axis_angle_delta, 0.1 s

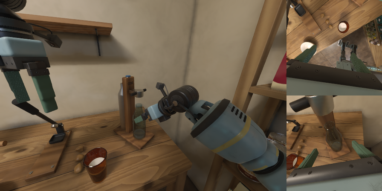R 603 188 178, 33 69 -65, 90 -44 0, 110. L 315 348 336, 0 0 -100, 0 -100 0, 110. Camera 220 38 427, 86 38 -34, 41 -91 0

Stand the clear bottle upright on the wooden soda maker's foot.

right position: -0.7 -1.1 2.0; rotation: -0.87 0.40 -0.27 5.5
left position: 0.0 0.0 0.0
